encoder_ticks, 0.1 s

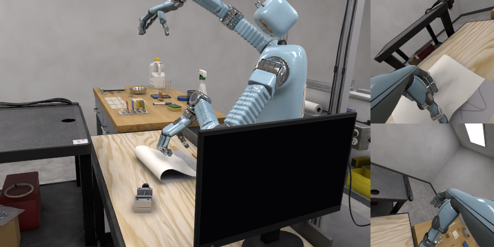R joints 125 34 -73 67 -102 87 -119, 591 62 553, 0 0 -100, 100 0 0, 108, tips 16 23 126, 25 155 127, 7 155 127, -11 156 122, -28 156 103. L joints 14 47 -27 133 17 -104 83, 406 234 70, -16 -20 -97, -79 -56 25, 60, tips 21 -24 128, 25 -100 127, 7 -100 127, -11 -101 123, -50 -108 107. Torso joints 487. Camera -170 1415 562, 39 -88 -27, -91 -41 3
3466,2435,1222,2814,885,3036,690,108,16,23,126,25,155,127,7,155,127,-11,156,122,-28,156,103,2213,2586,1737,3561,2239,863,2989,60,21,-24,128,25,-100,127,7,-100,127,-11,-101,123,-50,-108,107,487

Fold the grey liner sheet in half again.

3466,2435,1222,2813,885,3036,689,108,16,23,126,25,155,127,7,155,127,-11,156,122,-28,156,103,2186,2641,1768,3570,2278,958,2921,62,20,-20,127,25,-100,127,7,-100,127,-11,-100,122,-53,-106,107,487
